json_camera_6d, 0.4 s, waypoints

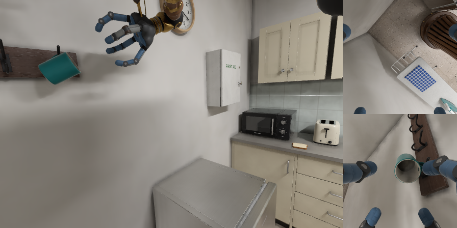R -222 -249 560, -82 52 -25, -36 -11 93, 105, tips 0 -62 179, 62 0 179, 0 62 179, -62 0 179. L -326 -289 293, 6 98 17, 71 -16 68, 195, tips 0 110 179, 110 0 179, 0 -110 179, -110 0 179. Camera 633, -6 -98 -17
{"right": {"position": [-0.222, -0.249, 0.560], "rotation": [-0.451, -0.847, -0.280, -0.360, -0.115, 0.926], "gripper": 0.105, "thumb": [0.000, -0.062, 0.179], "index": [0.062, 0.000, 0.179], "middle": [0.000, 0.062, 0.179], "ring": [-0.062, 0.000, 0.179]}, "left": {"position": [-0.326, -0.289, 0.293], "rotation": [-0.699, -0.076, 0.711, 0.712, -0.163, 0.682], "gripper": 0.195, "thumb": [0.000, 0.110, 0.179], "index": [0.110, 0.000, 0.179], "middle": [0.000, -0.110, 0.179], "ring": [-0.110, 0.000, 0.179]}}

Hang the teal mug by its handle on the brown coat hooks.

{"right": {"position": [-0.221, -0.250, 0.560], "rotation": [-0.452, -0.847, -0.280, -0.365, -0.111, 0.924], "gripper": 0.105, "thumb": [0.000, -0.062, 0.179], "index": [0.062, 0.000, 0.179], "middle": [0.000, 0.062, 0.179], "ring": [-0.062, 0.000, 0.179]}, "left": {"position": [-0.326, -0.289, 0.292], "rotation": [-0.699, -0.077, 0.711, 0.712, -0.162, 0.683], "gripper": 0.195, "thumb": [0.000, 0.110, 0.179], "index": [0.110, 0.000, 0.179], "middle": [0.000, -0.110, 0.179], "ring": [-0.110, 0.000, 0.179]}}
